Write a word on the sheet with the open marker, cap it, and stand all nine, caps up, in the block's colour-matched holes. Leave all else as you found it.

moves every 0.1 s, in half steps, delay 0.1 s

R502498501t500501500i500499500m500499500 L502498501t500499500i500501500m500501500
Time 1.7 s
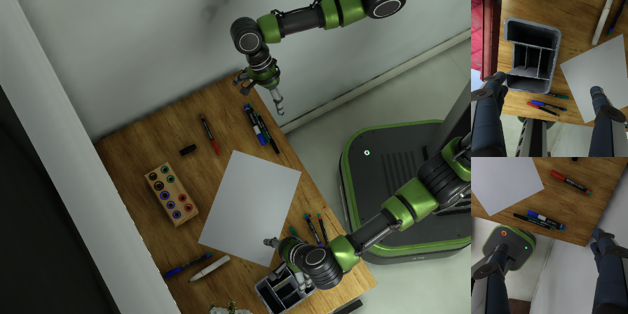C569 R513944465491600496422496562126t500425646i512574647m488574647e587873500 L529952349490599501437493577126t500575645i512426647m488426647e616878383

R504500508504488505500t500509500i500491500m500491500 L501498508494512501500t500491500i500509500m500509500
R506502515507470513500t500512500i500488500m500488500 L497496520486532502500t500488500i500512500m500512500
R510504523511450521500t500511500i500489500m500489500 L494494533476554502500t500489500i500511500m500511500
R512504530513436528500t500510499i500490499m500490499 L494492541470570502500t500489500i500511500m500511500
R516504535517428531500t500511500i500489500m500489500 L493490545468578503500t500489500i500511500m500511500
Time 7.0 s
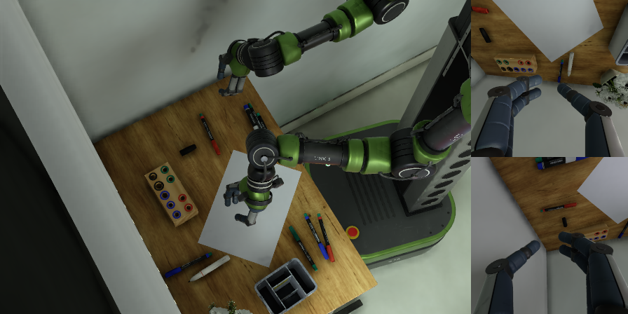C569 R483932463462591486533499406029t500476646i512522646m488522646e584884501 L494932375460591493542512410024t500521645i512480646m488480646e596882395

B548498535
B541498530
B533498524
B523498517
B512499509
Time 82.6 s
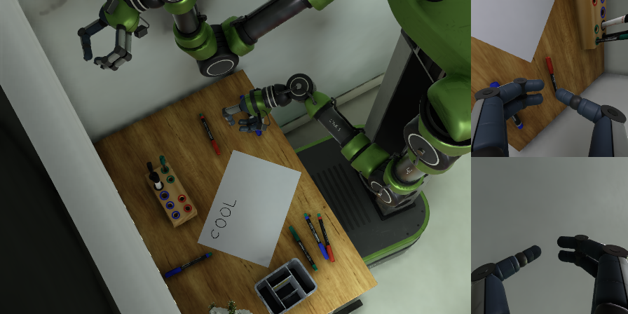C569 R426822424451526416578469445022t500480630i512519630m488519630e485885467 L500966453451586489414450493016t500517629i512484631m488484630e600926394

L562542521569478473500
L550544517564478474500
L534542509542484482500
L518536504521492489500
L507524501
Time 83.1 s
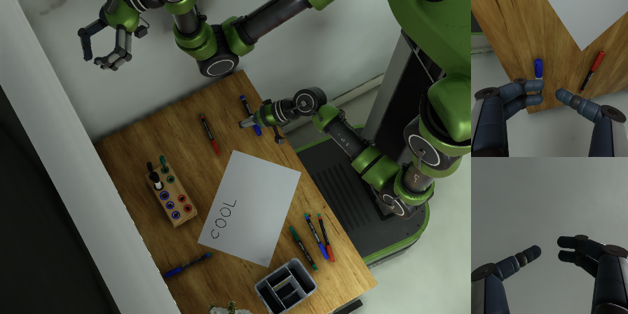C569 R426822424451526416578469445022t500480630i512519630m488519630e485885467 L511974457466591522410475463016t500517629i512484631m488484630e605926388

hold
hold
hold
hold
L500512500485498481500t500506500i500494500m500494500
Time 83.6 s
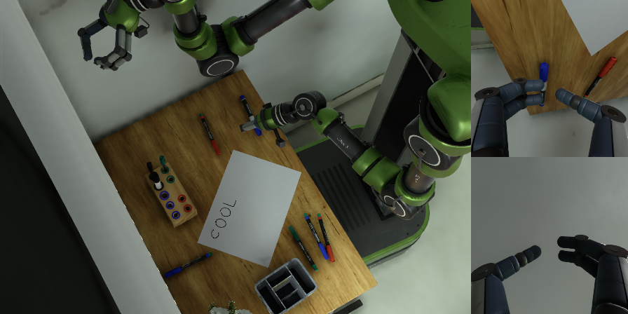C569 R426822424451526416578469445022t500480630i512519630m488519630e485885467 L512977457467591524410478462016t500517629i512484631m488484630e605926388

L500524503472496461500
L499530504464496449500
L501532506466496453500
L500532503476498466500
L502532501485498481500
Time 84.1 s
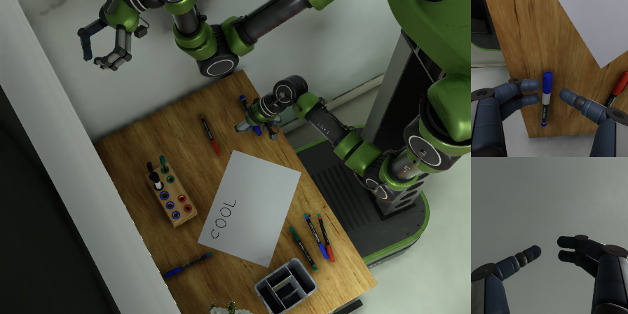C569 R425822424451526417578469445022t500480630i512519630m488519630e485885467 L512984458496600503408497462027t500523629i512478631m488478630e592924401

L504528498
L504522498
hold
L500504500500500500500
L500500500
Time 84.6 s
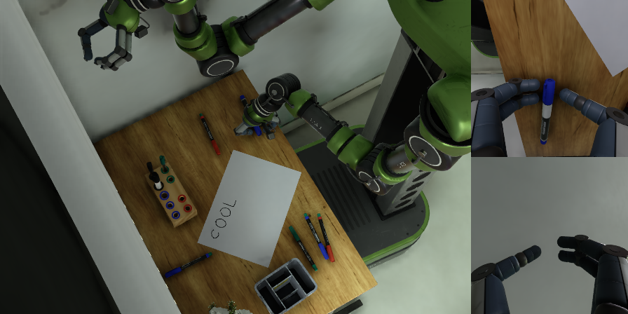C569 R426822424451526416578469445022t500480630i512519630m488519630e485885467 L512988458499600500408499462028t500523629i512478631m488478630e590924404

hold
hold
Lt500496500i500504500m500504500
Lt500495500i500505500m500505500
Lt500495500i500505500m500505500
Lt500495500i500505500m500505500
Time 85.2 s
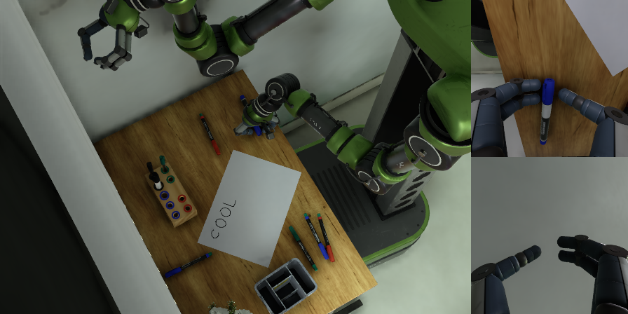C569 R426822424451526416578469445022t500480630i512519630m488519630e485885467 L512988458499600500408499462020t500519629i512482631m488482631e590924404

Lt500495500i500505500m500505500
Lt500495500i500505500m500505500
Lt500495500i500505500m500505500
Lt500499499i500501499m500501499
Lt500497497i500502498m500502498
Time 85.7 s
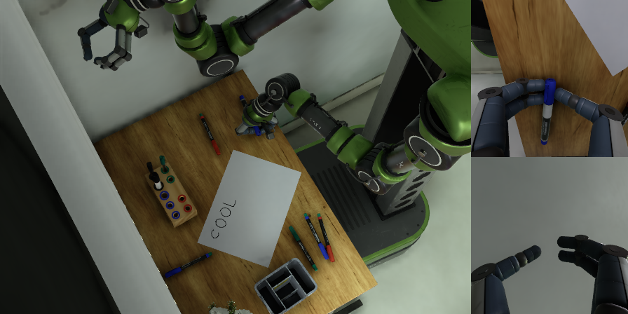C569 R426822424451526416578469445022t500480630i512519630m488519630e485885467 L512988458499600500408499462011t500515630i512487631m488486631e590924404

Lt500494495i500504497m500504497
Li500505497m500505497
Lt500494497m500505498
hold
hold
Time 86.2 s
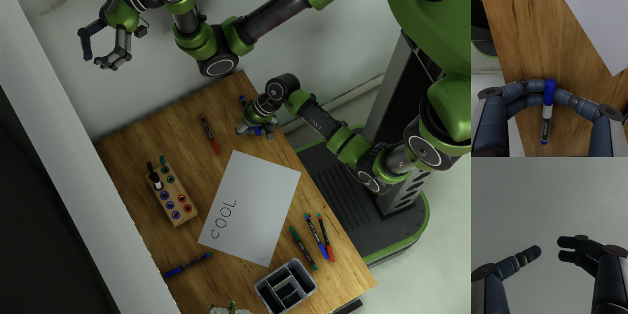C569 R426822424451526416578469445022t500480630i512519630m488519630e485885467 L512989458499600500408499462010t500514628i512487630m488486630e590924404

L503486500
L501470498501498498500
L498456496508490496500
L493450492517478491500
L484450485531462483500
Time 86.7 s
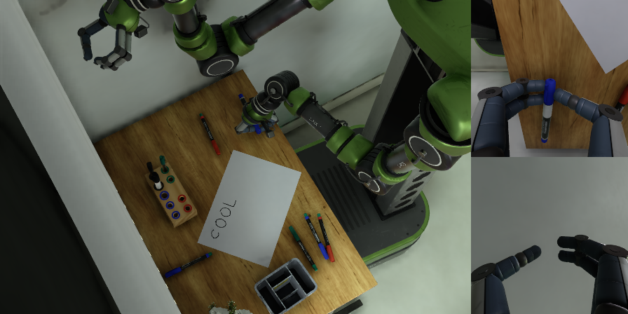C569 R426822424451526416578469445022t500480630i512519630m488519630e485885467 L512982457502600504410503457010t500514628i512487630m488487630e590924403

L476450479541448476500
L469450471549440473500
L467452467552436469500
L465452463552436469500
L462452460552436469500
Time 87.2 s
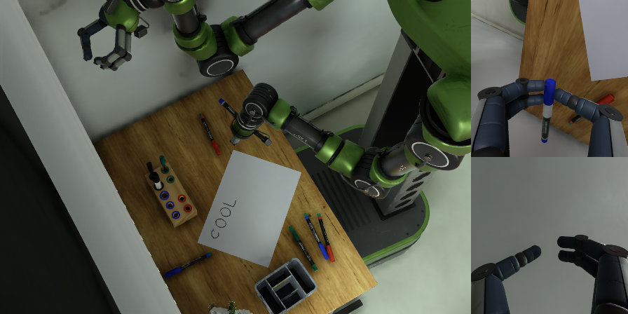C569 R426822424451526416578469445022t500480630i512519630m488519630e485885467 L505972452511590541439539431010t500514628i512487630m488487630e585923400

L460454456552436469500
L459454455552436469500
L457454451552436469500
L455456450552438469500
L455456447552438469500
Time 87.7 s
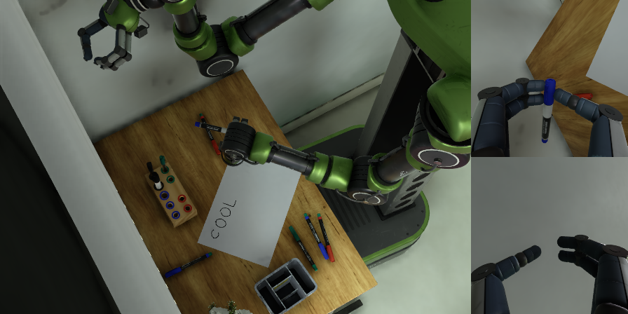C569 R426822424451526416578469445022t500480630i512519630m488519630e485885467 L496961443501565576487575436010t500514628i512487630m488487630e582923394

L455456447553438471500
L453456446553438471500
L451460446553438471500
L449460445552440469500
L446460445553440468500
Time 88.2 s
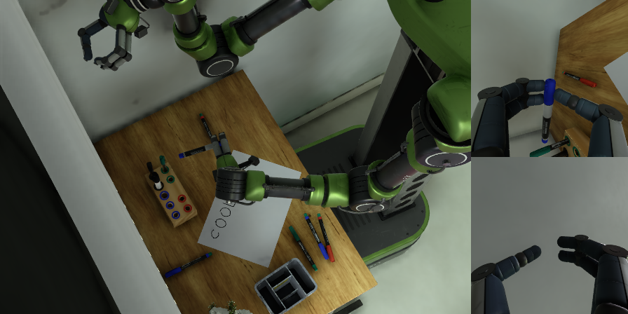C569 R426822424451526416578469445022t500480630i512519630m488519630e485885467 L484952432472534590529592474010t500514628i512487630m488487630e581923389

L445462444555442469500
L442464444555442469500
L441466446557444469500
L439468448557446469500
L437470451559446467500t500495498m500505497
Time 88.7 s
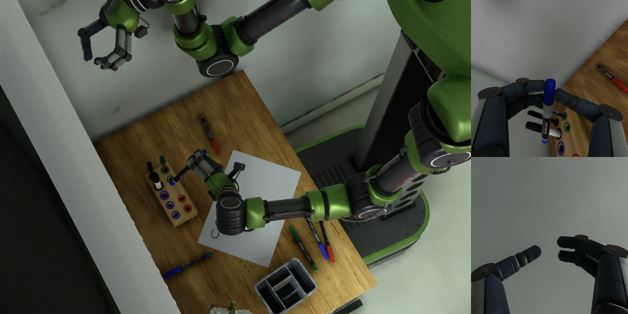C569 R426822424451526417578469445022t500480630i512519630m488519630e485885467 L470943420440509579551581530010t500514628i512487630m488487630e580923386

L434474451559448467500
L434480454560448466500
L435484457563450465500
L438490462564450464500
L441496464564452464500
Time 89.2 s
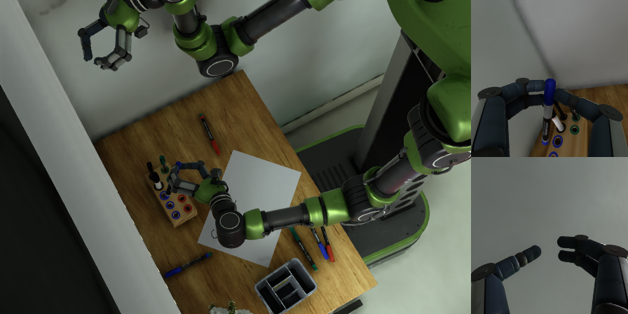C569 R426822424451526417578469445022t500480630i512519630m488519630e485885467 L454939409414498552546542578010t500514629i512487630m488487630e578922384

L449506468563456465500
L457514474559460467500
L474524482540474478500
L488528493
L498522499504496498500
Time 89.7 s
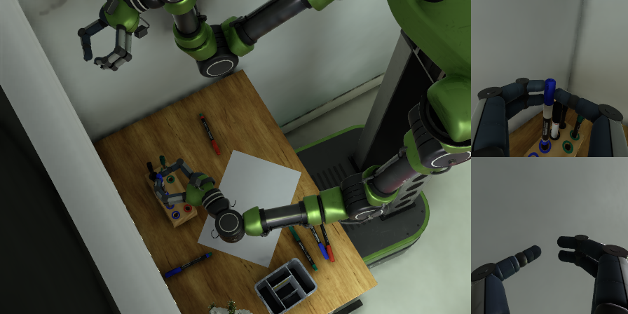C569 R426822424451526417578469445022t500480630i512519630m488519630e485885467 L445943404404503529529501596010t500514629i512487630m488487630e577922385

L503512500500498500500
L504502501
hold
hold
hold
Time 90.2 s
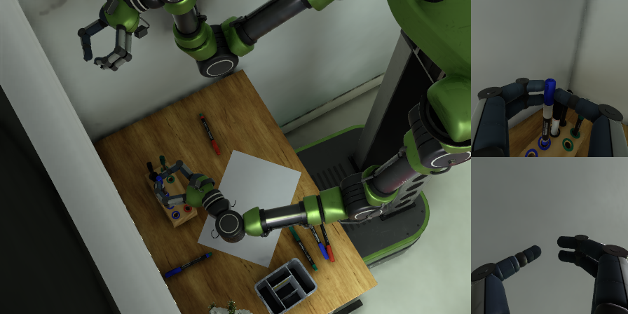C569 R426822424451526417578469445022t500480630i512519630m488519630e485885467 L446944404404503528528501596010t500514629i512487630m488487630e577922385

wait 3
L501504498499500502500
L498510499499500504500
L498512499
L498510499
L501510498499500502500
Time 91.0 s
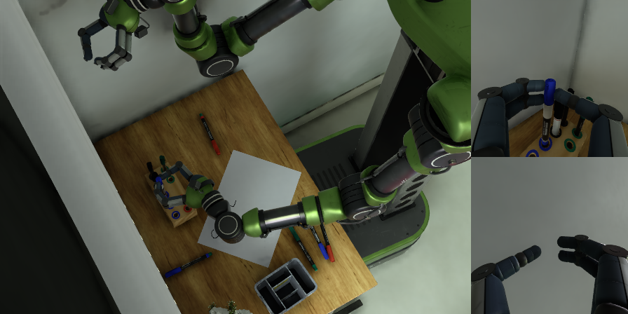C569 R426822424451526417578469445022t500480630i512519630m488519630e485885467 L445946404404501528528502596010t500514629i512487630m488487630e576921385

L503508500
L503506500
hold
hold
hold
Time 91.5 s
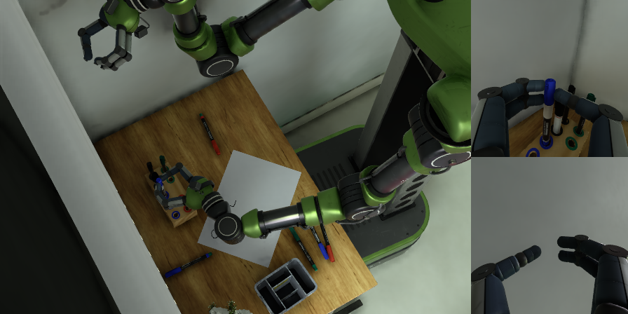C569 R426822424451526417578469445022t500480630i512519630m488519630e485885467 L445948404404501528528502596010t500514629i512487630m488487630e576921385

L502510501
L502524501
L503538500
L503542500
L503536500
L503526500
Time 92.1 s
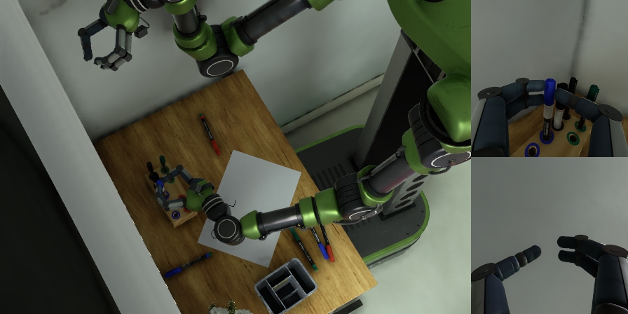C569 R426822424451526417578469445022t500480630i512519630m488519630e485885467 L445954404404501528528502596010t500514629i512487630m488487630e573920384

hold
L503506500
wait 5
L502500501
hold
hold
hold
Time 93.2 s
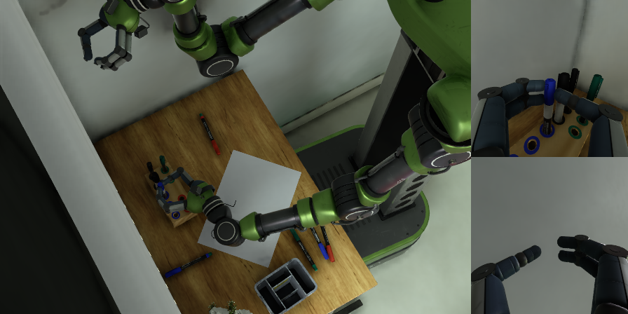C569 R426822424451526417578469445022t500480630i512519630m488519630e485885467 L445957404404501528528502596010t500514629i512487630m488487630e571920384

Lt500496498i500504499m500503499
Lt500498499i500501499m500501499
Lt500501500i500499500m500499500
Lt500502500i500498500m500498500
Lt500504500i500497500m500497500
Lt500504500i500496500m500496500
Lm500497500
Lt500502500m500498500
L503496500
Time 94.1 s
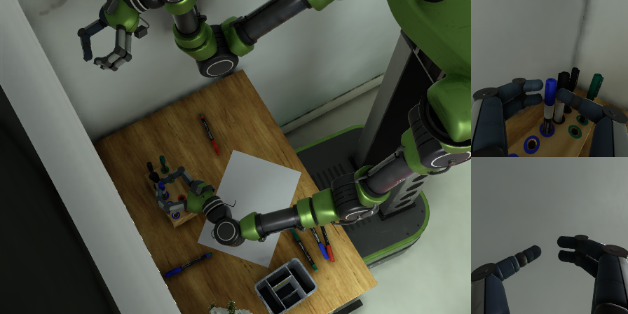C569 R426822424451526417578469445022t500480630i512519630m488519630e485885467 L445957404404501528528502596020t500519629i512482630m488482630e571920384

L515492497i500499500m500499500
L529488492
L543482488497502500500
L545480484488506503500
L540484478467516507500
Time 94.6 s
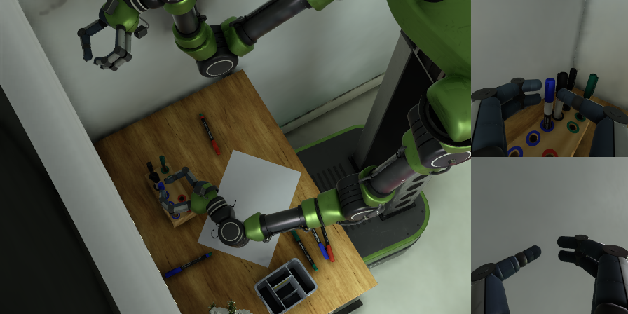C569 R426822424451526416578469445022t500480630i512519630m488519630e485885467 L449956403404501528528503596021t500520629i512481631m488481630e576922385

L531492471445528513500
L523500464427536512500
L518504461420538511500
L516504457418538507500
L514504453419538506500
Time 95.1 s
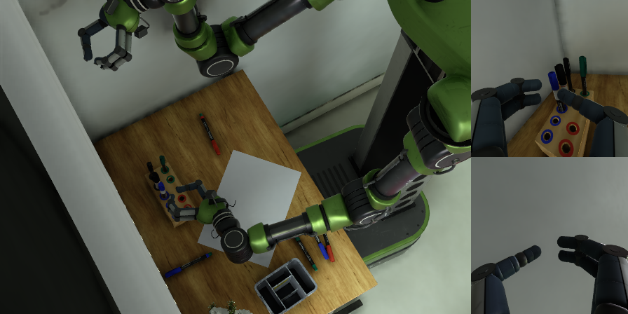C569 R426822424451526417578469445022t500480630i512519630m488519630e485885467 L456955396412511546546546576021t500520629i512481631m488481630e577922381

L514504450419538503500
L512504449418538502500
L512504449417538499500
L511504447418538497500
L511502447418538494500
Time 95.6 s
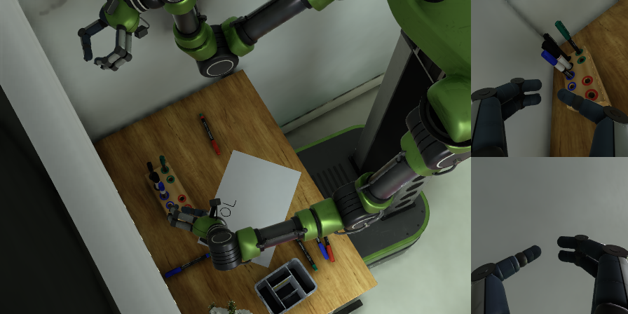C569 R426822424451526417578470445022t500480630i512519630m488519630e485885467 L459957385427541554559578520021t500520629i512481631m488481630e571919379

L509500446418536494500
L512498446418536492500
L512496446418536492500
L513494444417536489500
L513494447419536487500
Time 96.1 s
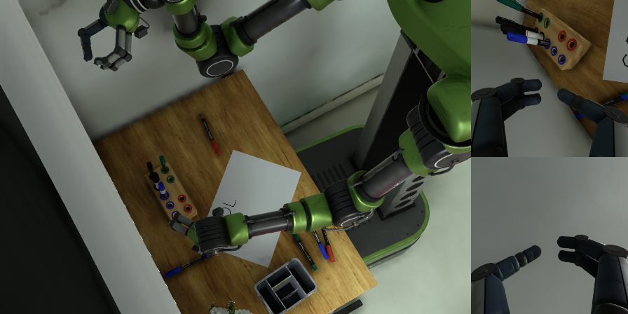C569 R426822424451526417578469445022t500480630i512519630m488519630e485885467 L461958373443573537559568457021t500520629i512481631m488481630e566917381

L515490448418536484500
L517490450420534483500
L516490454424532484500
L515490461435526485500
L511492476457518490500
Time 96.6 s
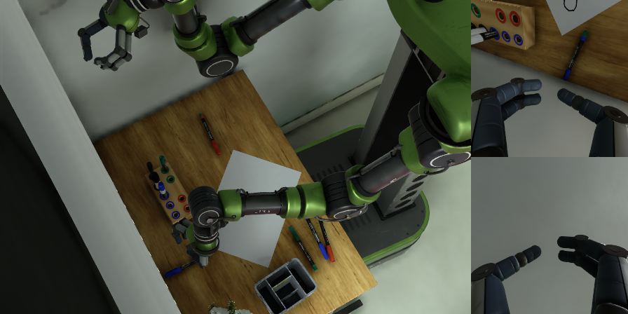C569 R426822424451526417578469445022t500480630i512519630m488519630e485885467 L464956361458591501547523415021t500520629i512481631m488481630e565917386

hold
L502500497
hold
hold
hold
